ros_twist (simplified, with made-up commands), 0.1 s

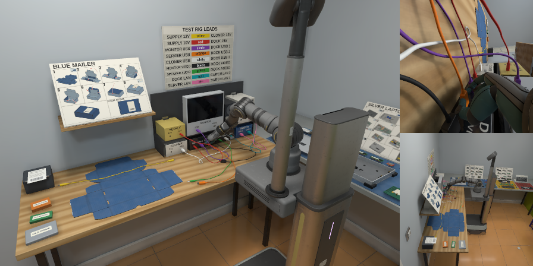R 640 45 22, 57 4 -82, -6 100 0, 5, tips 17 27 90, 16 51 91, 5 38 53. Base. Camera -639 832 753, 80 -45 -40, -50 -87 -1

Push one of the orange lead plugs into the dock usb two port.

twist: {linear: {x: 0.016, y: 0.005, z: 0.001}, angular: {x: 0.00, y: 0.00, z: 0.00}}
gripper: {position: 0.000}
thumb: {thumb_x: 0.000, thumb_y: 0.000, thumb_z: 0.000}
index: {index_x: 0.000, index_y: 0.000, index_z: 0.000}
middle: {middle_x: 0.000, middle_y: 0.000, middle_z: 0.000}
cmd_vel: {linear: {x: 0.000, y: 0.000}, angular: {z: 0.00}}
